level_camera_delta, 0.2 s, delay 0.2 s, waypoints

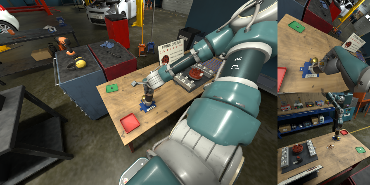R 47 491 420, 0 100 -1, -17 1 98, 1, tips 16 34 125, 16 57 126, 6 44 66, -10 41 58, -21 40 52. Base. Head -38 50. Camera 1552, 0 77 64, 100 0 0

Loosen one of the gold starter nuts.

R499498501501394501499t500515495i502487495m500500497r500501499l500500500 B500500500 E501500
